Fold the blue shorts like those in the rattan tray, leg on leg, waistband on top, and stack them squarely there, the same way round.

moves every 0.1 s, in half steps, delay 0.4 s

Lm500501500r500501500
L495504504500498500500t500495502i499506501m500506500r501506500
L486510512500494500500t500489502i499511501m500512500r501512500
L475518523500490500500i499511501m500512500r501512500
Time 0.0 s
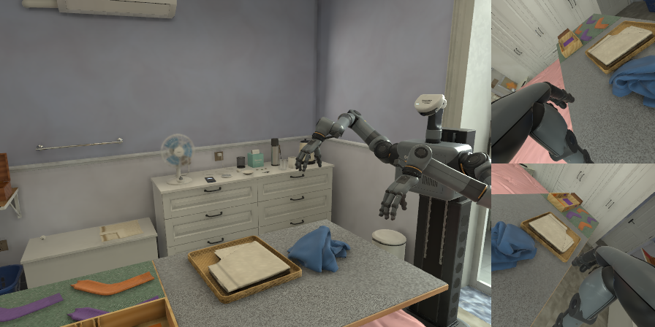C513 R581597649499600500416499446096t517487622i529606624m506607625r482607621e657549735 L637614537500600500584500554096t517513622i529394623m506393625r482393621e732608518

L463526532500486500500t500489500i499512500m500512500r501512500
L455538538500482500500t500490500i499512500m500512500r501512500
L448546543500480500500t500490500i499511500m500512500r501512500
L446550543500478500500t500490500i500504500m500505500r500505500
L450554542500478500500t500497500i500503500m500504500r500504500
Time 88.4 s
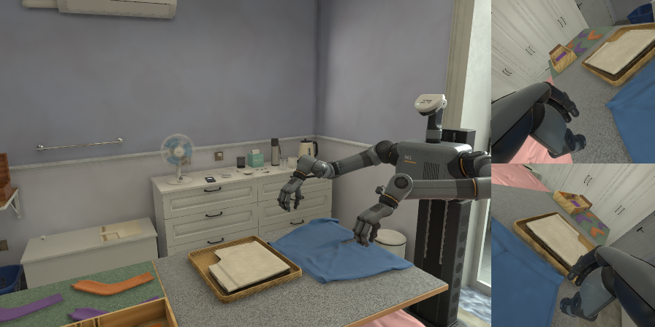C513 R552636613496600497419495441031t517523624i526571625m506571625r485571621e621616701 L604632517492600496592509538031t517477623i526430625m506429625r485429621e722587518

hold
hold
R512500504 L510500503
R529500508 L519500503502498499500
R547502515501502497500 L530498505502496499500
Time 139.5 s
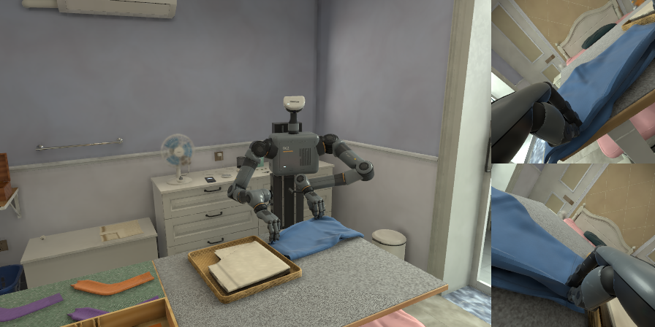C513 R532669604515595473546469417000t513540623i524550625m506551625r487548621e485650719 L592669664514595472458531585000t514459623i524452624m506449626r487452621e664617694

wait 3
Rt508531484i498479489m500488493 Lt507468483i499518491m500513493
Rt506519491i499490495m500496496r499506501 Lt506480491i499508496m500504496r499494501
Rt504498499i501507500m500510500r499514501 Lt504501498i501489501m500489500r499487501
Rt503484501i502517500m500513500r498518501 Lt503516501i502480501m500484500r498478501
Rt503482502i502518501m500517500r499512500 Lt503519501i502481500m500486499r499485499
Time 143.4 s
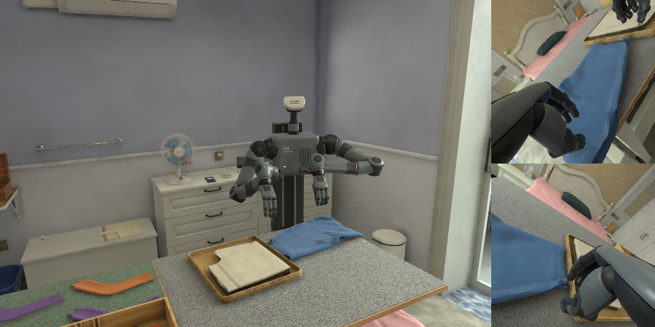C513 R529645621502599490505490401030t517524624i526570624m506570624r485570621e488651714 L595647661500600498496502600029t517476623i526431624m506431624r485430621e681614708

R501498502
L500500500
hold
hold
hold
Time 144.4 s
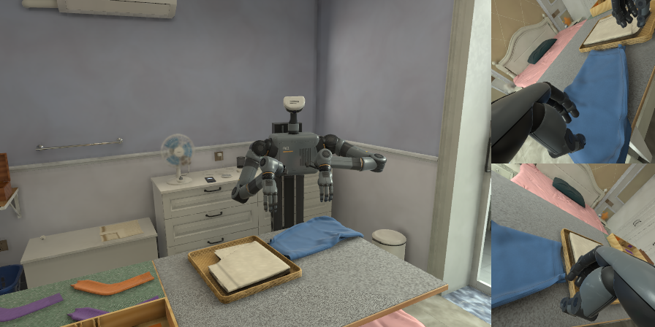C513 R531641625500600495494495400030t517524624i526570624m506570624r485570621e491650709 L598641656500600499507501600029t517476623i526431624m506431624r485430621e685610711

R501500502e432426491
Re439420493
Re446416494
R498500501e454414493
Re459412495
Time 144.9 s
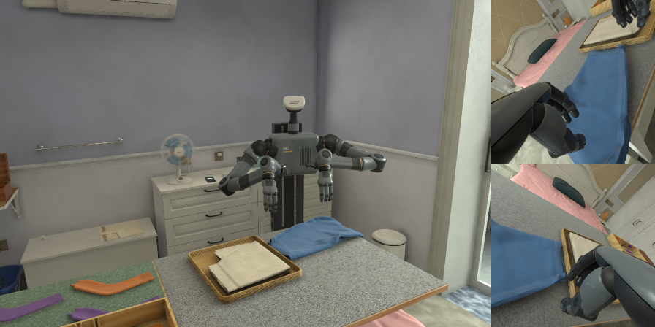C513 R531641625500600495494495400030t517524624i526570624m506570624r485570621e474637707 L598641656500600499507501600029t517476623i526431624m506431624r485430621e685610711

Re469412493
Re478414494
Re483420496
R498500501e491426495
Re494428496
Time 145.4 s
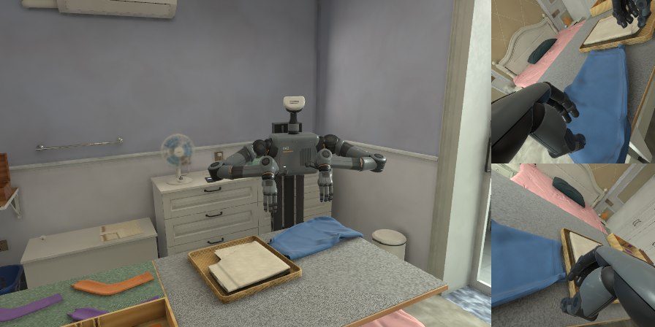C513 R531641625500600495494495400030t517524624i526570624m506570624r485570621e460614705 L598641656500600499507501600029t517476623i526431624m506431624r485430621e685610711

Re496436495
Re502446495
Re506448498
R498502501e504440498
R497496499500502500500e506452498
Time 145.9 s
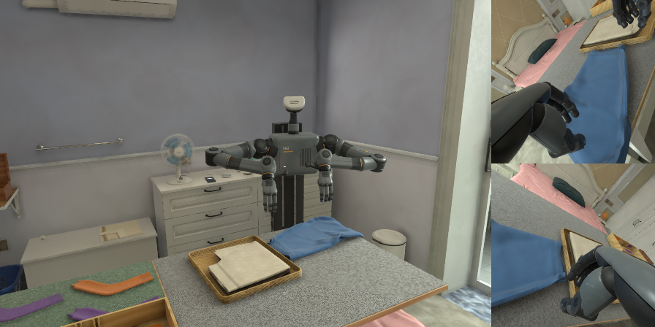C513 R531641625500600494494494400030t517524624i526570624m506570624r485570621e456593703 L598641656500600499507501600029t517476623i526431624m506431624r485430621e685610711

Re509464494
Re507464497
Re506462500
Re506464500
Rt500498500i500502500m500502500r500502500e506468500 Lt500503500i500497500m500497500r500498500
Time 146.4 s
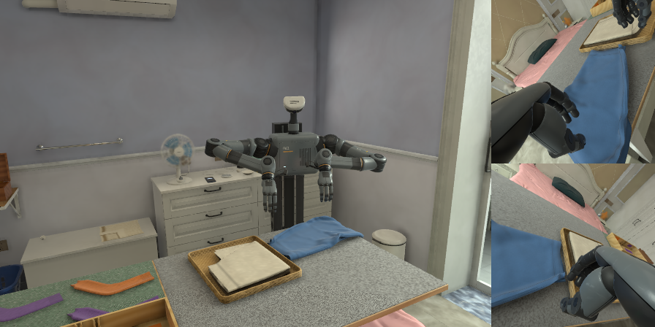C513 R531641625500600495494495400030t517524624i526570624m506570624r485570621e457580703 L598641656500600499507501600029t517476623i526431624m506431624r485430621e685610711

R503500503500504500500t500492500i501508501m500507500r499507500 L503500490500504500500t500508500i501492500m500492500r499492500
R511500506500508500500t500487500i501513501m500513500r499513500 L505500476502508499500t500513500i501487500m500487500r499488500
R520502513502512499500t500484500i502516500m500516500r499514501 L509502459502514499500t500517500i502484500m500484500r499487500
R528502517503516501500t500487500i501512500m500512500r499513500 L512502445500522500500i501488500m500488500r499488500
R536502520503520501500m500507500 L515502436499528503500m500493500
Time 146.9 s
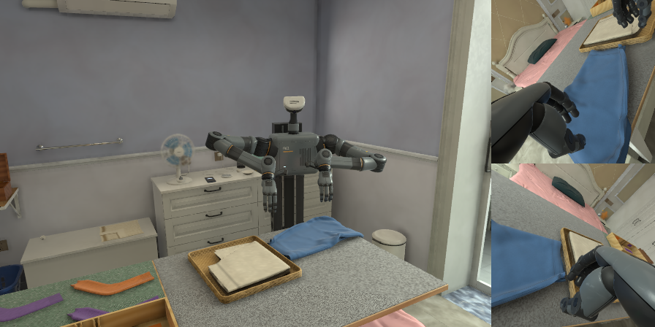C513 R531641625500600495493495400031t517523624i526571624m506571624r485571621e459570702 L598641656500600499507501600032t517477623i526429624m506429624r485429621e685610711

R542502524502522499500 L516502429499530503500
R545504527502524499500r500501500 L516504427498532501500
R543506526503526501500e542502449 L512506428498532501500e494484485
R542506524503526501500e546500449 L507508432500532500500
R543508526503524501500e550502452 L507508437501534502500
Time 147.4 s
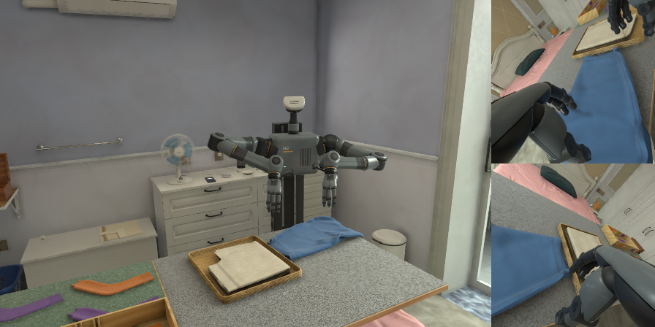C513 R538641629500600496479496402067t517505624i527589625m506589625r484589621e462571696 L601641643500600500526500597067t517495623i527412624m506411624r484411621e686608711

R544510528503524501500 L505508442499534503500
R543510526502526499500e554506457 L502508447498532501500
R544510523502526499500e559500459 L498510451498532501500
R544514523502524499500 L495514457501532502500
R545520521499524498500 L496518458501532502500
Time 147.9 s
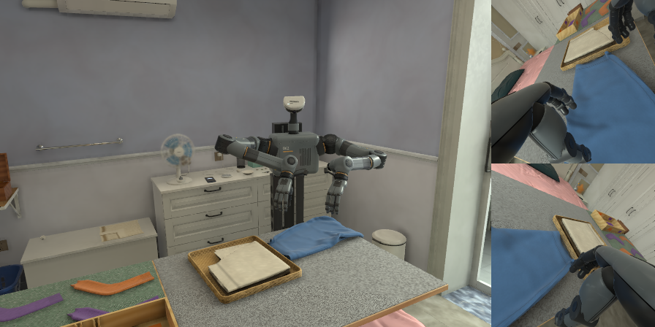C513 R550643636499600498457498410068t517504624i527589625m506589625r484590621e474572683 L604643624500600501554499584068t517496623i527411624m506411624r484411621e684604706

R549524515497524497500 L494524459501532502500
R551532509497524497500 L491532463503532501500
R552538507498524496500 L491536467503532501500
R550538506499524498500 L491536471502530504500
R545532503497520499500e562526483 L490534476501526502500
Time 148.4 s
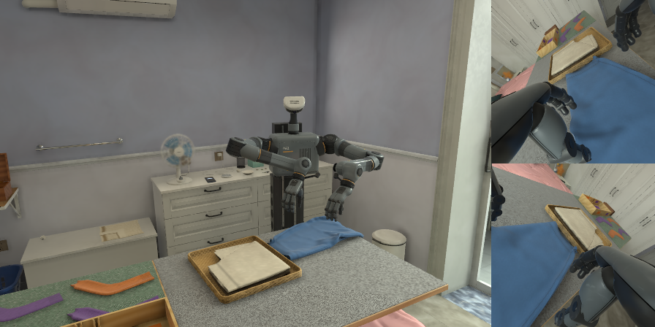C513 R562647642501600498436499423068t517504624i527589625m506589625r484590621e489575672 L603647612499600502577499564068t517496623i527411624m506411624r484411621e677604698

R536526503497514499500e547520489 L491528484501520502500
R524518501498510496500e528516495 L493520492500514500500
R512510502499506498500e516506498 L496510495500506500500
Re504502498 L497504499500502500500
R500500500 L500498500
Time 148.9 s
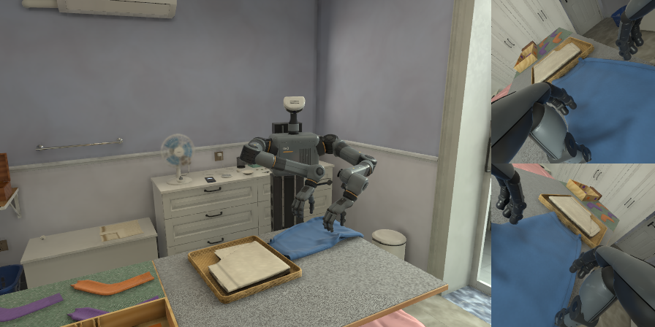C513 R575657644502600496422499438068t517504624i527589625m506589625r484590621e506583665 L601657604498600505591500541068t517496623i527411624m506411624r484411621e664607690

hold
R500500500
hold
R500500500 L500502500
R500506500 L500506500
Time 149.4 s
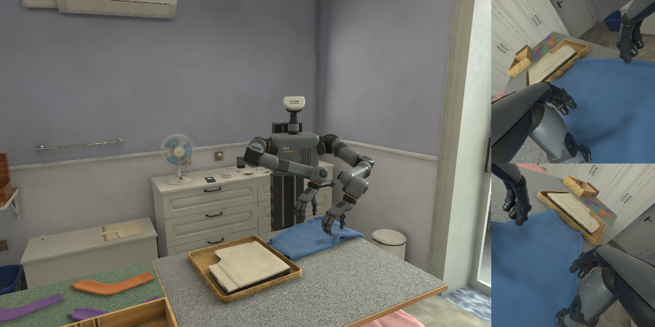C513 R578659644503600496419499441068t517504624i527589625m506589625r484590621e511585664 L600659603498600505593500536068t517496623i527411624m506411624r484411621e660607688

R500510500 L500510500
R500512500 L500512500
R500512500 L500512500
R500512500 L498510501
R500510500 L499510503
R500510500 L499512503
R501512502 L500512500
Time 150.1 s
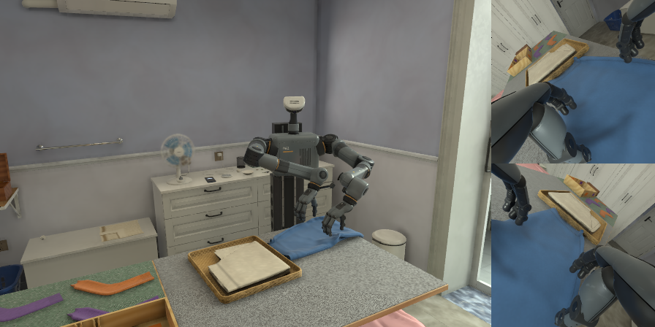C513 R578660644503600496420499441068t517504624i527589625m506589625r484590621e511586664 L600661603498600505593500537068t517496623i527411624m506411624r484411621e659608688

R501512502 L499510498
R500510500 L500510500
R500510500 L500510500
R500512500499502498500 L500510500
R500512500 L500512500
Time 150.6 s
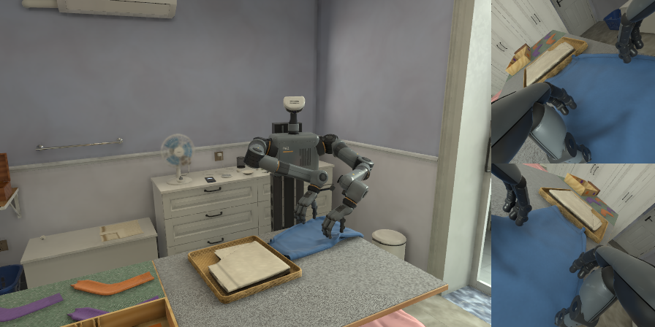C513 R578664644503600496420499441068t517504624i527589625m506589625r484590621e511588664 L600664603498600505593500536068t517496623i527411624m506411624r484411621e659610688

R500512500 L500512500
R500512500 L499512503
R500510500 L501512502
R500510500 L500510500
R500512500 L500510500
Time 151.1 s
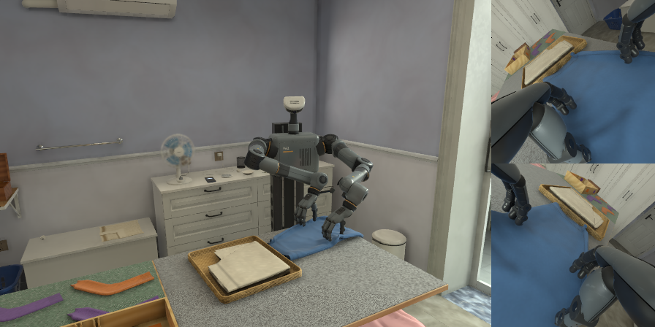C513 R578667644503600495419500441068t517504624i527589625m506589625r484590621e512590664 L600667603498600505593500537068t517496623i527411624m506411624r484411621e658611688

R500512500 L500512500
R500510500 L500512500
R500510500 L500512500
R500512500e506500500 L500512500
R498512501 L500512500
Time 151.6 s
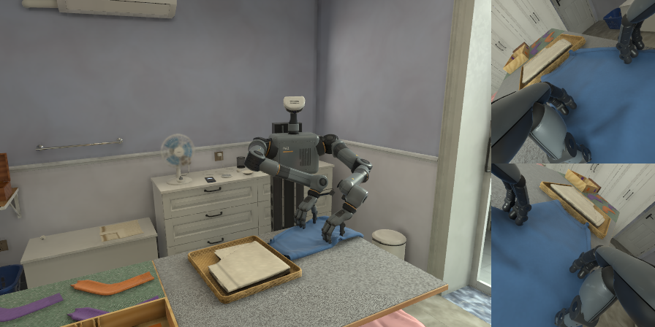C513 R578670644503600495419500441068t517504624i527589625m506589625r484590621e512592664 L600670603498600505593500536068t517496623i527411624m506411624r484411621e657612689

R500500500 L500500500
hold
hold
Rt500501500 Lm500499500
Lt500501501m500498501
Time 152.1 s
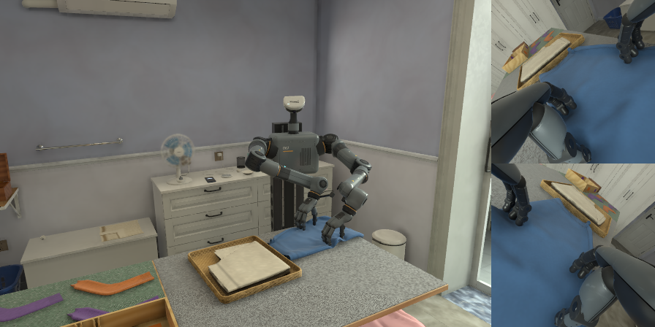C513 R578672644503600495419499441069t517504624i527589625m506589624r484590621e513592664 L600672603498600505593500536068t517496623i527411624m506411624r484411621e656613689

hold
hold
hold
R500502500m500500501 Li500503500m500501500r500503500
R500504500 L500504500t500494500i500506501m500502500r501506500
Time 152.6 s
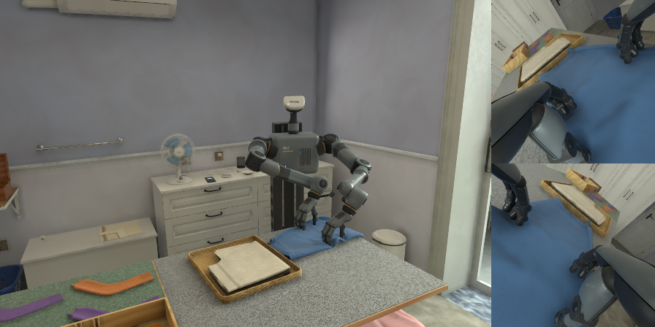C513 R578672644503600495419500441068t517504624i527589625m506590624r484590621e513592664 L600672603498600505593500537068t517496624i527411624m506411624r484411621e656613689

R500506500 L500506500t501488499i499509500m500504499
Rt499501500 L500508500499500498500t501486499i499508500m500504499r500504500
R500506500502500499500 Lt501491500m500505500r500505500
Lt500495500i500505500m500507501r501507500
L502508499t500498500r501508500
Rm500499500 Lt500499500
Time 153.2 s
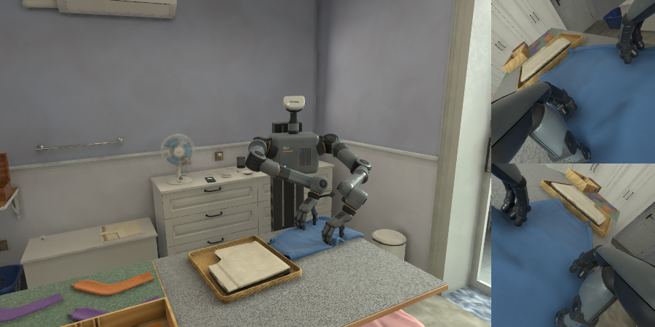C513 R578672644503600495419499441068t517504624i527589625m506590625r484590621e513592664 L600672603498600505593500536061t517492624i527416625m506412625r484416621e656613689

Lm500505500r500504500
Lt500499500
R500506500 Lr500502500
Lt500499500
Rt500505500i500496500m500495500r500495500 Lt500491499i500506499m500506499
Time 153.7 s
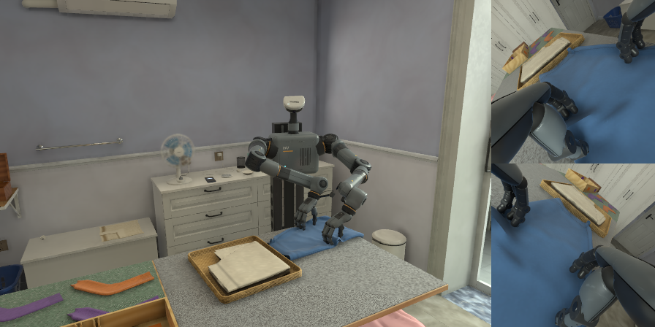C513 R578672644503600495419499441068t516504624i527589625m506589625r484590621e513592664 L599672603498600504593500536051t517487624i526422625m506417625r485425621e656613689

R500508500 Lt501479496i499512498m500510498
Rr500495500 Lt502467492i499519496m500513498r500501500
Rt500505500i500496500m500495500r500495500 L503510501t503467490i499518495m500514497r500504500
Rr500495500 Lt502476492i499515496m500513498r501507500
Rt500505500i500496500m500495500r500495500 Lt501486495i499512497m500512498r501509500
Rt501505500i500496500m500495501r500495500 Li499513497r501508500
Ri500496500r500495500 L504508500t501487495i499514496m500509499r501507499
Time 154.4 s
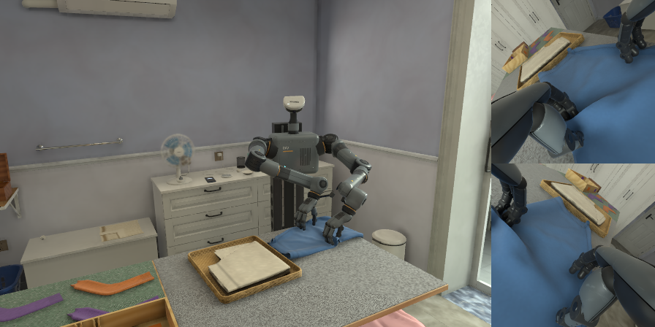C513 R578672643503600495419499441064t516507624i527586625m506588624r484585621e513592664 L599672603498600504593500536017t518465620i525436622m506427623r485428621e656613689

Rt500505500i500496500m500495500r500495500 L504510500t502486494i499515495m500509498r500506499
Rt500505500i500495500m500495500r500495500 Lt502484493i499516495m500509498r500505499
Rt500505500i500495500m500495500r500495500 Lt502483492i499517494m500509497r500505500
Rt500505500i500495500m500495500r500495500 Li499518494m500509498
Rt500505500i499494500m500495500r500495500 L507512501502500499500t502482491m500509497r500505500
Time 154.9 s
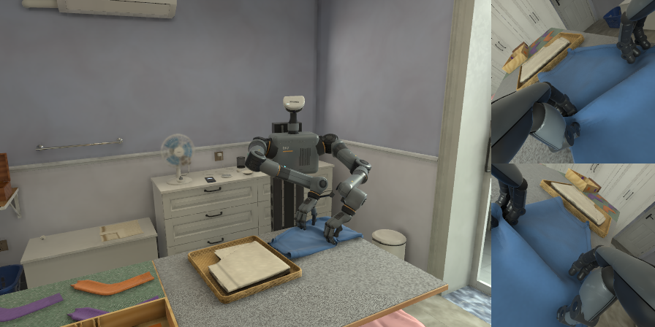C513 R578672643503600495419499441056t517510624i527582625m506584625r485577621e513592664 L599673603498600504593500536001t518457618i525440623m506438623r486438621e656613689

Rt500505500i499494500m500495500r500495500 Lt502481491i498519493m500509497
Rt500505500i499494499m500495500r500495500 Lt502480491m500510497r500505499
Rt500505500i499493499m500495500r500495500 L507512501i498519492
Rt500505500r500494500 Lt503479490i498520492
Rt500506500i500496500m500495500r501494500 Lt503478490m500510496r500505499
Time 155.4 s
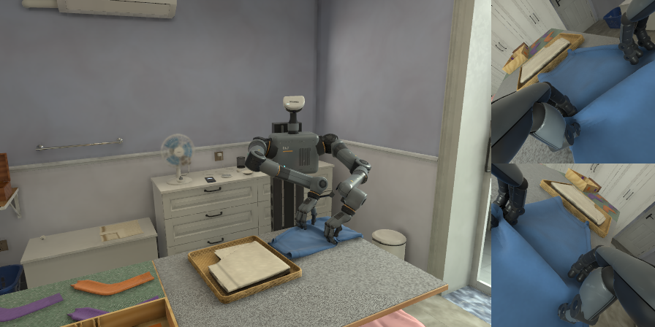C513 R578672643503600495419500441047t517514624i526576625m506580624r485570621e513592664 L599672603498600504593501536000t518457619i525441624m506441623r486442622e656613689

Ri500496500r501494500 L507512501i498521492
R500508500t500507499i500496500m500495500r501494499 Lt503478489i498521491m500511496
Rt500507499i500495500m500495500r501493499 L509512501t503477489i498522491r500505499
Ri500495500r501494499
Rt500506500i500495500m500495500r500495500 Lm500511495
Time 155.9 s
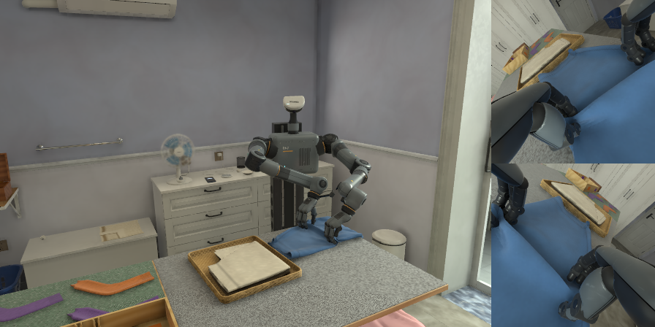C513 R578672644503600495419500441038t517517624i525569625m506576624r486563622e513592664 L599672603498600504593501536000t518457620i525441625m506441624r487444622e656613689

Ri499494500r500495500 Lt503476488i498523490m500512495r501509496
Rt500506500i499494500m500495500r500495500 L509512501
Rt500507500i499493500m500495500r500495500
Rt500508500i499492499m500495500r500495500
Rt500508500i499491499m500495500 Lt503475488
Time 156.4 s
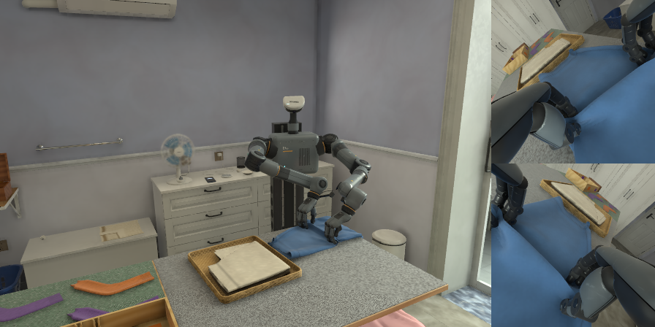C513 R578672643503600495419500441029t517522624i525563625m506572624r487554621e513592664 L599672603498600504593501536000t518458621i525442625m506442625r487445623e656613689

Rt500509499i499491499m500495500
Rt500504499i499493499m500495500 Lt503475487
Ri499493498m500494500 Lm500512495
Rt500504499i500497499m500499500r500502500 Lt503475487i498524490
Rt502517496i499492497m500497499r500504500
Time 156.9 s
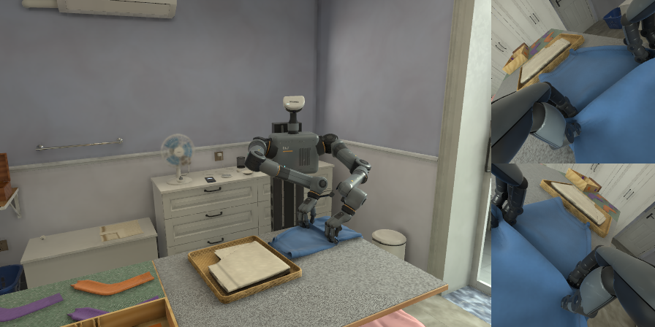C513 R578672643504600495419500441017t517527625i524555626m506567625r487548621e513592664 L599672603498600504593501536000t518458621i524442625m506443625r487449621e656613689

R503508501t503529490i499486494m500494497 Lt503474487
Rt505536484i498480490m500490496 L507512501m500512494
Li498524489
Rt505532485i498478489m500494498r500499500
R500508500r500498500
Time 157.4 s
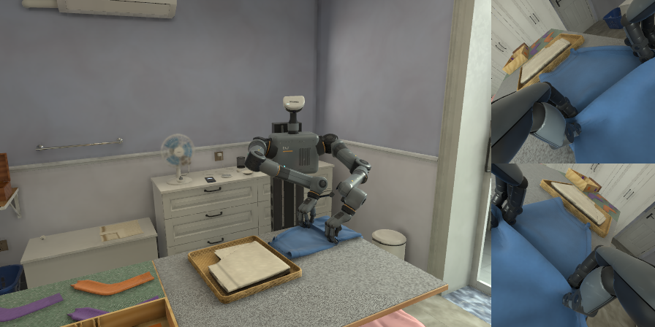C513 R578672643503600495419500441007t517533623i524550625m506564624r487550621e513592664 L599672603498600504593501536000t518458621i524442626m506443625r487450621e656613689

Rt505532485m500495499
Rr500498500
Rm500495498
Rt505532485r500498499
Rm500495498
hold
Rt505533484
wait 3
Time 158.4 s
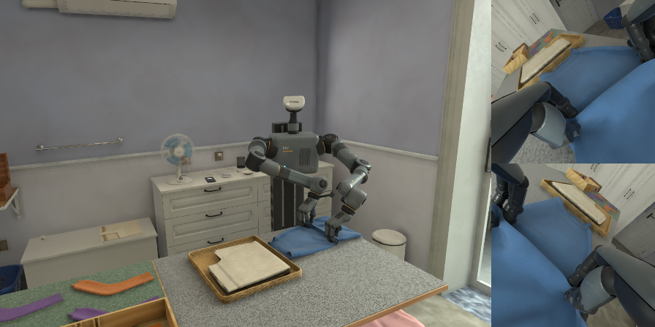C513 R578672644504600495419500441000t516537623i524551625m506556623r487549621e513592664 L599672603498600504593501536000t518458621i524442626m506443625r487450621e656613689

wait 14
R500504500 L508506499
R500498500 L508500499
R499490498i498476488 L506492500
R500482500 L504484500
R501478502m500495498 L503478501
R501476502 L500476500
R500476500501498502500 L500476500
R500478500r500498500 L500476500
R500478500 L502476499502500499500
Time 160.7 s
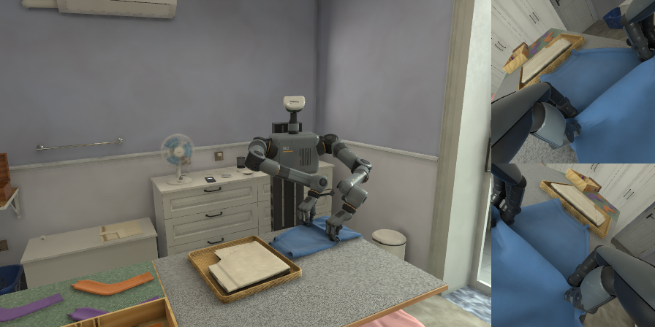C513 R578669643504600496419500441000t516537623i524551625m506556622r487549621e512591664 L600670603498600505593500536000t518458621i524442626m506444625r487451620e657612689

R500478500 L502476499
R500480500 L500480500
R501486502 L500486500
hold
R500498500 L500498500
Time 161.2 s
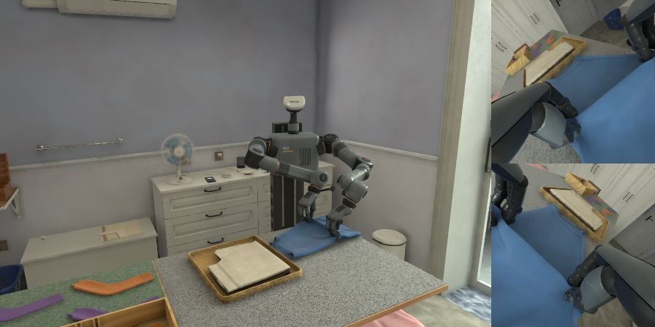C513 R578663643503600496420500441000t516537623i524551625m506556623r487548621e511588664 L600663603498600506593499536000t518458621i524442626m506444625r487452620e658610688

hold
hold
hold
L500498500
R498492501 L497492499
R497482499 L497482499
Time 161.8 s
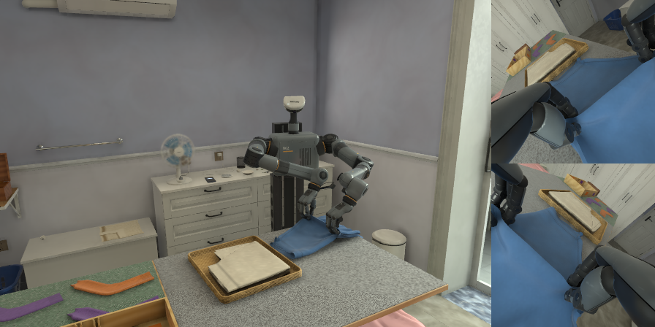C513 R578661643503600496419500441000t516537623i524551625m506556623r487548621e511587664 L600661603499600506593499536000t518458621i524442626m506444625r487452620e658609688

R495472498 L495472498
R493466499e490476502 L495464498
R492462497e493462503 L494462496
R494460496e495448504 L494460496
R494460496e493456505 L494460496
R495460498e493468505 L494460496498500501500
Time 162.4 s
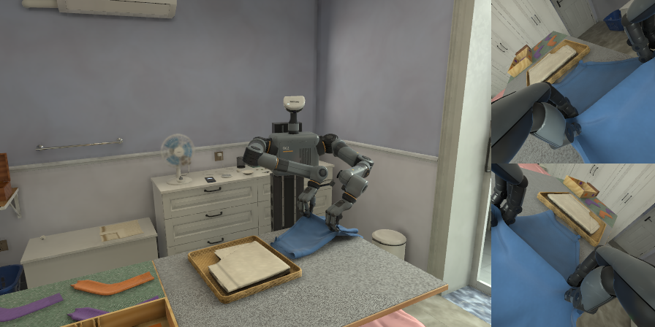C513 R577656643503600496419500441000t516537623i524551625m506556623r487548621e510585664 L599656603498600506593499536000t518458621i524442626m506444625r487452620e658607688

R492462497e494464507 L492462497
R492462497e495456509 L492460497
R494460496500502500500e493462509 L494460496
R494462496e496462510 L495462498
R495470498e496464510 L495468498
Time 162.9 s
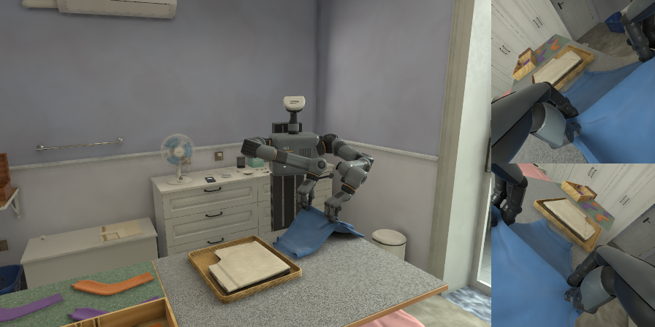C513 R576646642503600496420500441000t516537623i524551625m506556623r487548621e508575665 L597646602498600505593500536000t518458621i524442626m506444625r487452620e658603686

R497476499e497472508 L497474497
R498488501e500484504
L500496500
hold
hold
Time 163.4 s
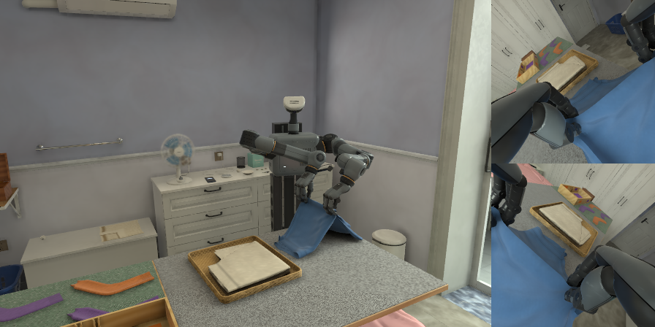C513 R574637641503600496419500441000t516537623i524551625m506556623r487548621e507564668 L595637601498600505593500536000t518458621i524442626m506444625r487453619e657599685

hold
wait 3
R504504500 L504502500
R506508500 L509508501
R511516500 L513516501
R515522500 L518520501
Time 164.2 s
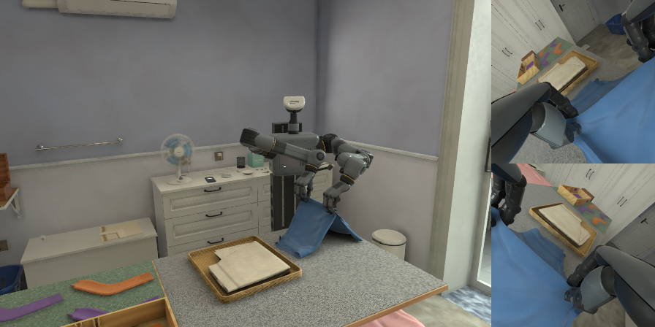C513 R574636641503600496419500441000t516537623i524551625m506556623r487548621e507563668 L595636601498600505593500536000t518458621i524442626m506444625r487453619e657598684

R520526501 L522526502
R520530502 L525530503
R520532502 L523532504
R520532501499498498500 L523532504
R518532501 L520532502e512506508
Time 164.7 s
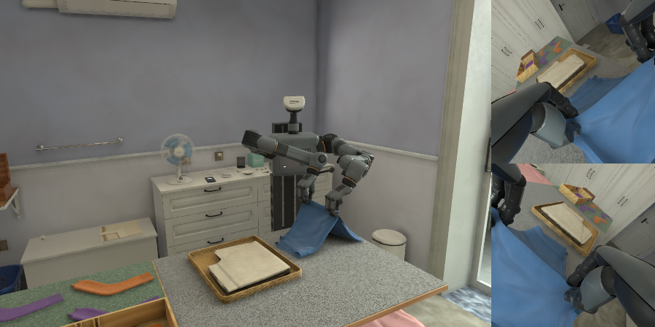C513 R576640641503600496419500441000t516537623i524551625m506556623r487548621e509564667 L598640601498600505593500536000t518458621i524442626m506444625r487453619e658600685

R516534502 L520532502
R516534502 L520532502
R516534502 L519534503
R516534502e524516497 L519534503
R516534502e527514498 L519536503
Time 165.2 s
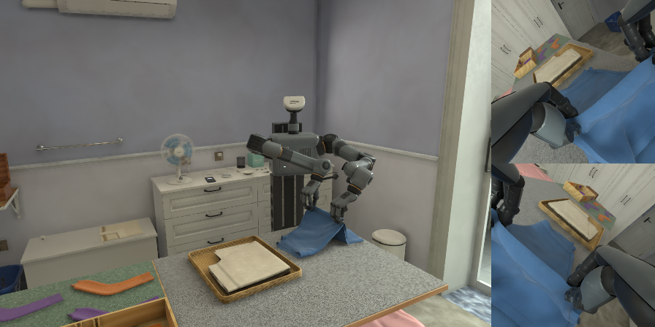C513 R582649641503600496420500441000t516537623i524551625m506556623r487548621e515570665 L604649602498600505593500536000t518458621i524442626m506444625r487453619e661603688

R513534501 L517536504
R512536502 L517536504
R512532502 L513532501
R509528501 L512528502
R507522501 L508522503
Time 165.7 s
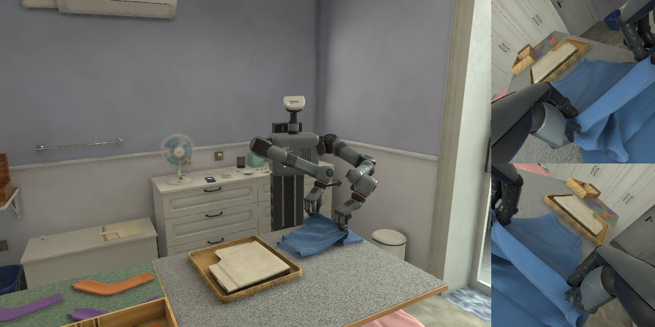C513 R586658641503600496420500441000t516537623i524551625m506556623r487548621e521575664 L610658602498600505593500536000t518458621i524442626m506444625r487453619e663607689

R505514502 L507514501
R503506501 L504508500
hold
hold
hold
